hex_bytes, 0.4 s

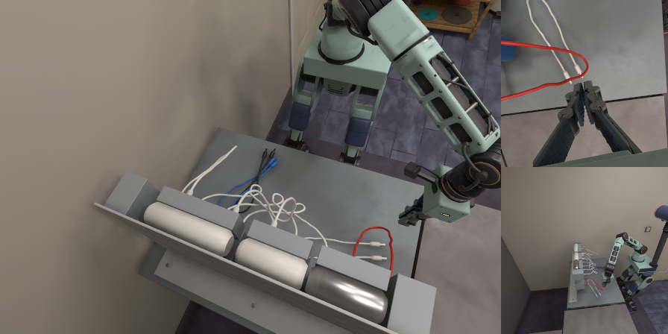R 288 765 240, -20 98 -1, 32 7 94, 3. Base. Camera 948, -12 87 47, 99 14 0

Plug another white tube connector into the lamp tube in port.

721755C4178F81A58FF3C800800800
